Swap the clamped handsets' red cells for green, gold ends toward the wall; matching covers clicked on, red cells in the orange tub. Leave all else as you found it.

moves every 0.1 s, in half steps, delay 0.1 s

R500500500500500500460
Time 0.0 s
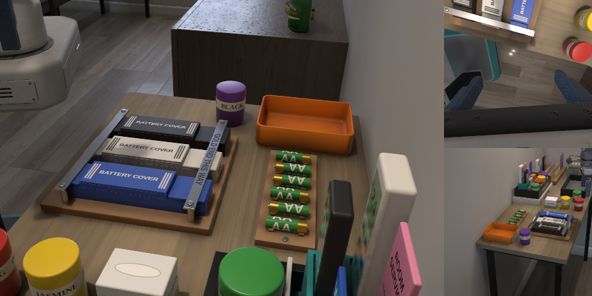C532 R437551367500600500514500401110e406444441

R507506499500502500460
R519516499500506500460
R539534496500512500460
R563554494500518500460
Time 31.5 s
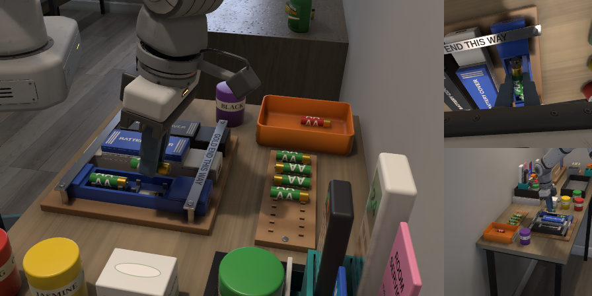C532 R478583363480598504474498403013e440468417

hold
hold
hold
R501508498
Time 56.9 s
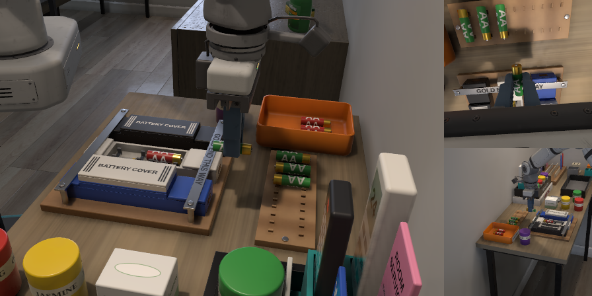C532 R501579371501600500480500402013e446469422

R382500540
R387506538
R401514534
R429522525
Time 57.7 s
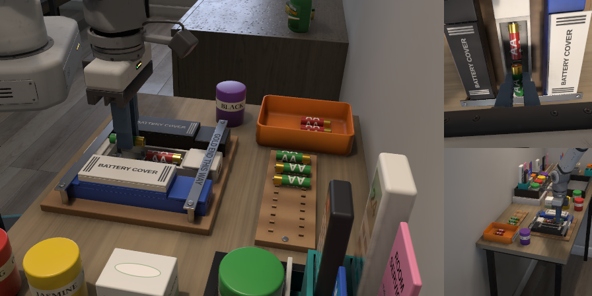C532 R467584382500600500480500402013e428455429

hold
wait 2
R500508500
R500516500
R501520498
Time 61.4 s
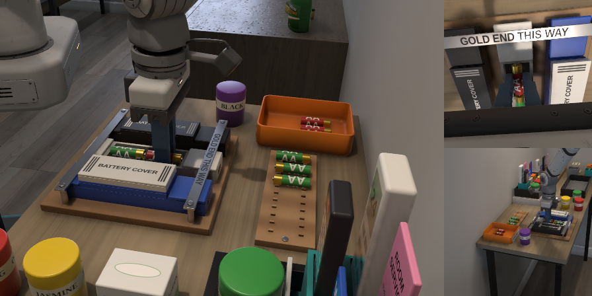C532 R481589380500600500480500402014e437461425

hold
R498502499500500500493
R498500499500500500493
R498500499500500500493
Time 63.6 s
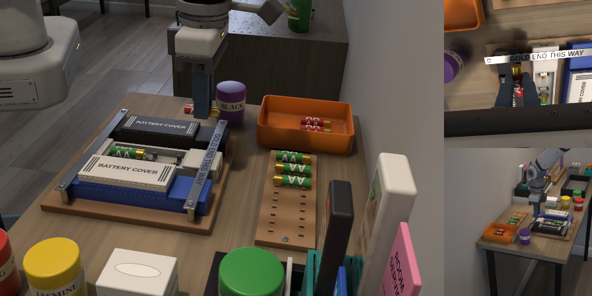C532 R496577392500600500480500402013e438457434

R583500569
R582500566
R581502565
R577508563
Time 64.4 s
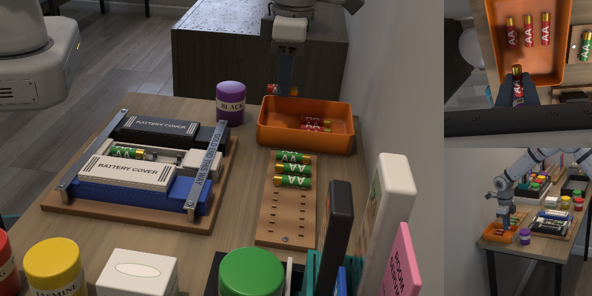C532 R527581418499600500480500402013e457466444

R503506504
hold
R500500500
R501502498
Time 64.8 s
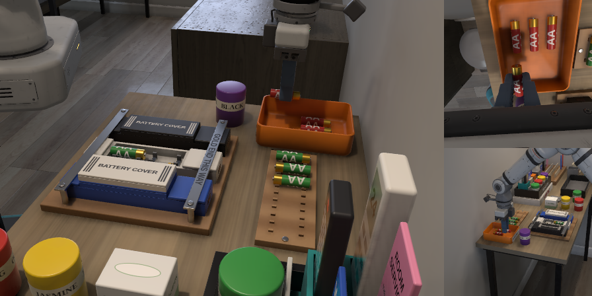C532 R528583418500600500480500402013e459468445

R500518500
R500534500
R500542500
R500540500498500499500
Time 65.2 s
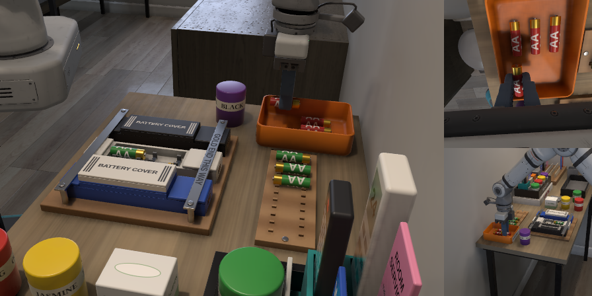C532 R528588418500600500480500402013e460469444

R497532501
R500520500500500500510
R500508500500500500504
hold
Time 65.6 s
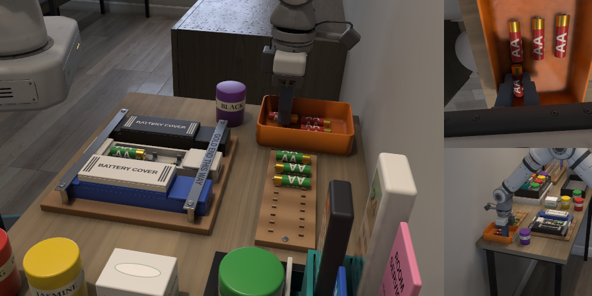C532 R528594418500600500480500402014e463473443

hold
hold
hold
hold
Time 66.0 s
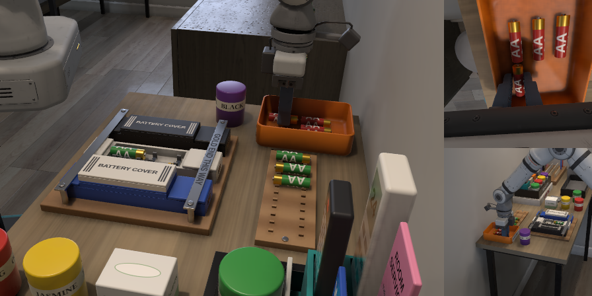C532 R528594418500600500480500402017e463473443

hold
R498486499
R498468499
R500448500
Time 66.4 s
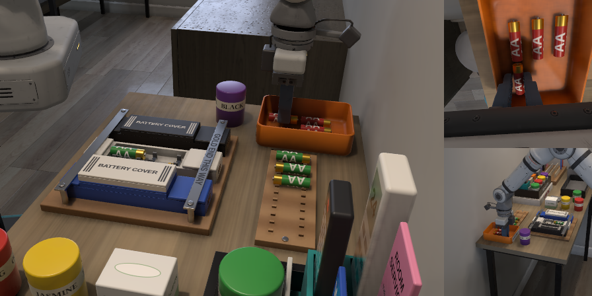C532 R528592418500600500480500402017e463472443

R500438500500502500504
R498446495500514500500
R498462483501532498500
R497476469500564496500
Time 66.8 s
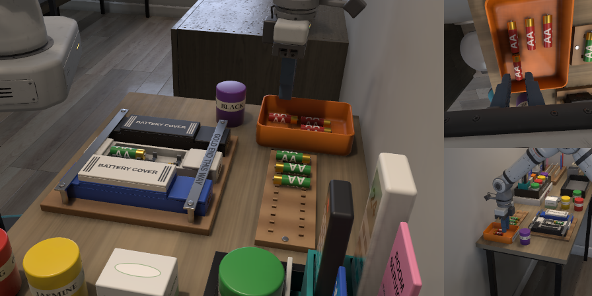C532 R528581417501600500473500404021e458467445

R495484456501592494500
R493492446501606494500
R493498442502608492500
R494500440505610491500
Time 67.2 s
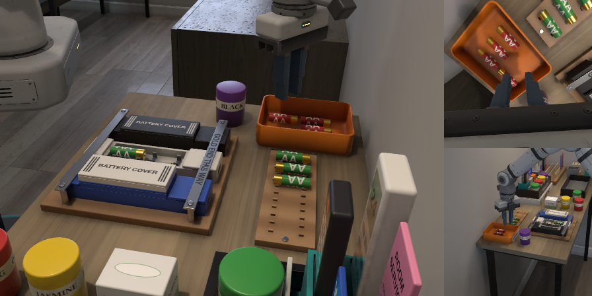C532 R527578407505600499418503443021e455466441

R493498442507610492500
R493500442507610492500
R494500440508610490500
R493498439510610490500
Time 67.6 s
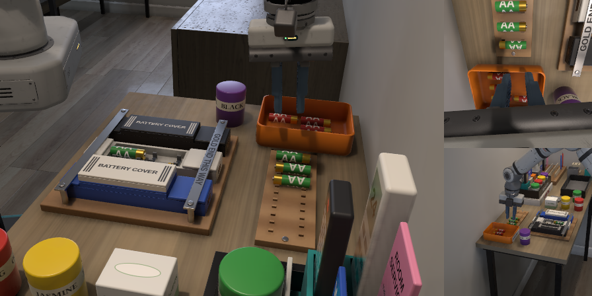C532 R525578394510599498403510522021e453467435

R492498441512608491500
R493500442513608489500
R495502443515608490500
R494510444516608491500
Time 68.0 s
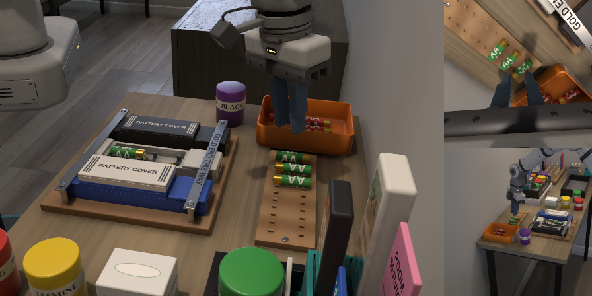C532 R524578381516599497451510587021e451468429

R496520450516600491500
R497532464511576492500
R498538478507546495500
R498526492504522497500
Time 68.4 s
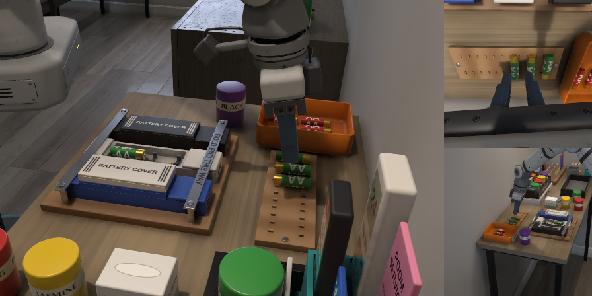C532 R523583372520598496514501599021e451472423

R499508497
hold
hold
R503512499
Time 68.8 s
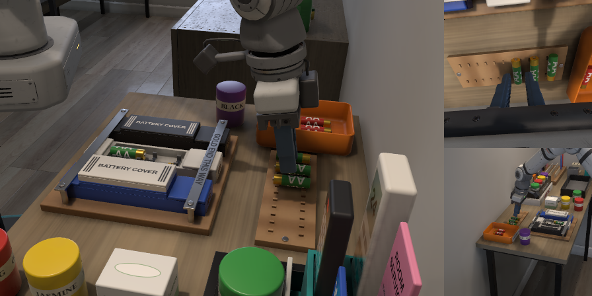C532 R523585371520598496520500598021e452474422

R504524500
R505530498
R505528498
R504520497
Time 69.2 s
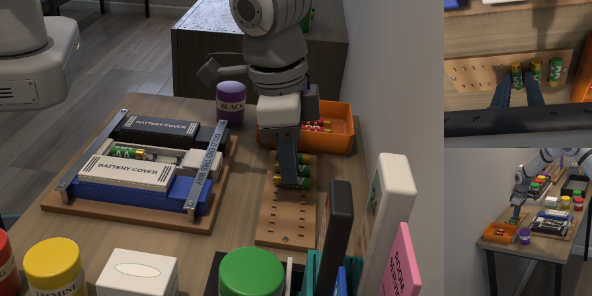C532 R524590371520598496520500598021e454476420

R502512501
R500506500
hold
hold
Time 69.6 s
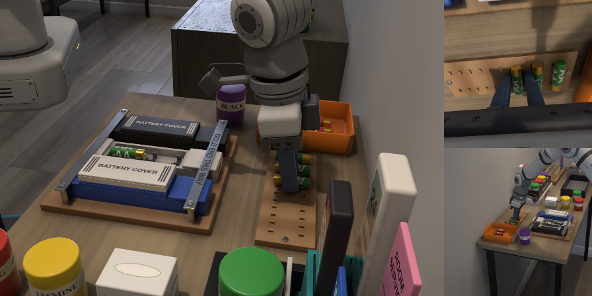C532 R524593371520598496520500598021e455478420

R500498500500500500479
hold
hold
hold
hold
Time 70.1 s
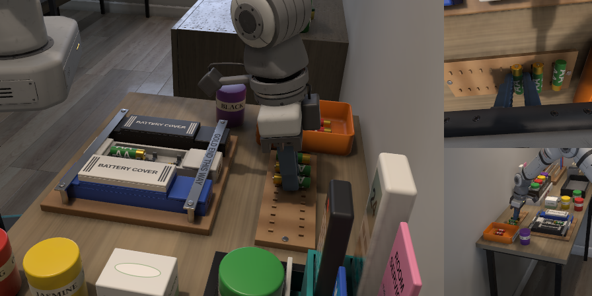C532 R524593371520598496520500598013e455478420

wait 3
R499492502
R497482501
R493470501
R490462501500498500500
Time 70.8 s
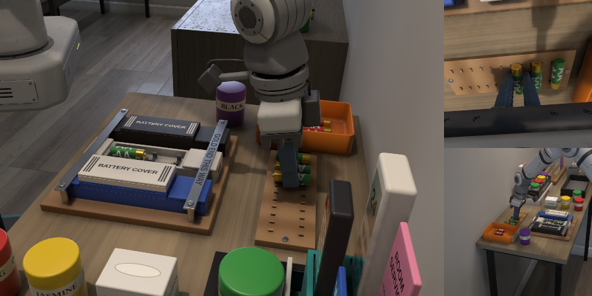C532 R524591371520598496520500598013e454477420

R487458502497486501500
R484458505494468506500
R472466505491436511500
R459476507488410514500
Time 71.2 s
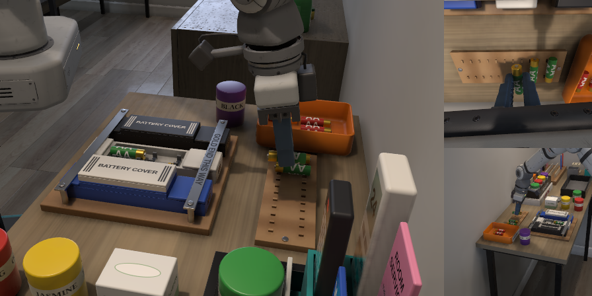C532 R521582371519598496508502600013e451472423

R451486510489396517500
R446494511490392518500
R446500511494390515500
R444502510497390514500
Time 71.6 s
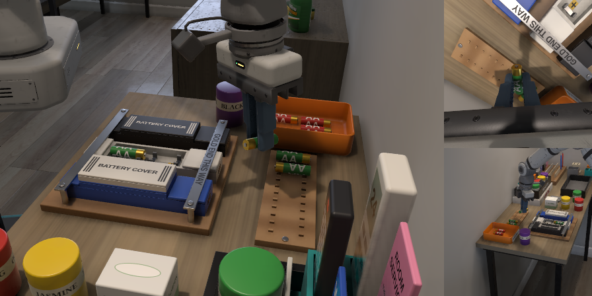C532 R511579373509600498438507578013e447468424

R446500511500390516500
R449498510503390515500
R446500511506390515500
R444500510508390514500
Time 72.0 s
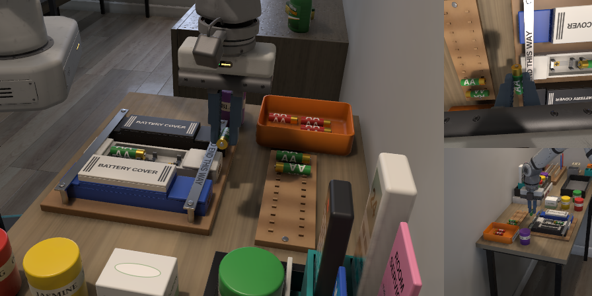C532 R500579376498600501400498507013e444465425

R446500511512390511500
R447500509515390510500
R450506509517392511500
R456512510518400510500
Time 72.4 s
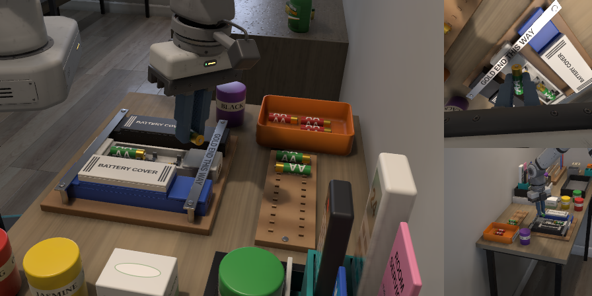C532 R488579378488599503428493431013e441463426

R468522508514424508500
R479526505509452505500
R490518501505478503500
hold
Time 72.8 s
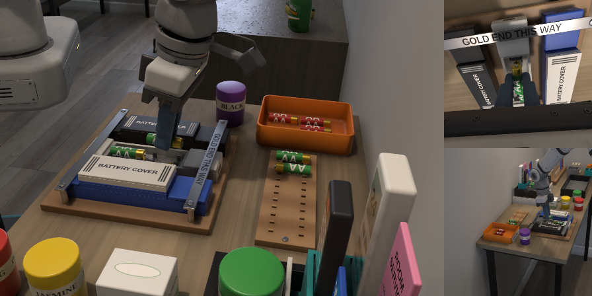C532 R480583380480598504478499403013e441464425

hold
hold
R502506501
R500514500
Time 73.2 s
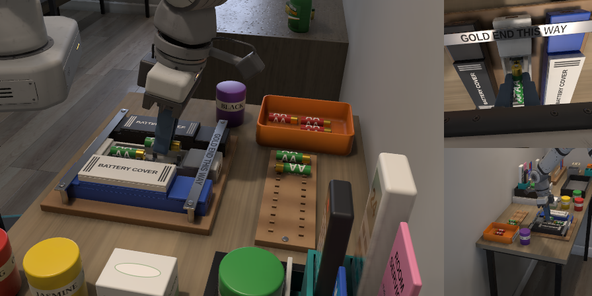C532 R480584380480598504480500402013e442464425

R500520500
R500520500
R500518500
R500516500
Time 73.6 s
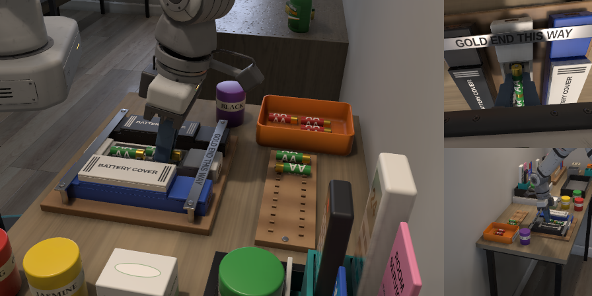C532 R480589380480598504480500402013e443466423

R500514500
R500512500
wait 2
R500506500
R500500500501500498510
